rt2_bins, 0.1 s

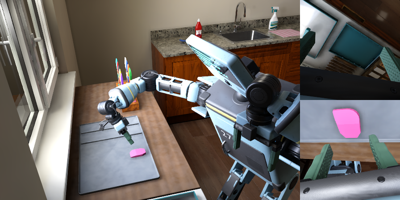R 433 -414 93, -35 32 -88, -29 -93 -22, 62. L 353 238 385, 0 0 -100, 0 100 0, 110. Base. Camera 908 603 903, -45 -76 -47, -84 54 -6

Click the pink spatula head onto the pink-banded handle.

0 129 132 124 116 131 125 111 128 128 128 128 128 128 0 128 128 128
